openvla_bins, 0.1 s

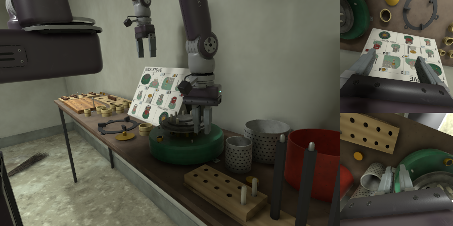R 92 43 604, 5 96 29, -91 -8 41, 19. L -105 -264 970, 6 96 28, -60 -18 78, 94. Base. Camera 352, -6 -96 -28

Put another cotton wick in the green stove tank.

136 134 115 127 113 124 58 128 128 128 128 128 128 255 128 128 128
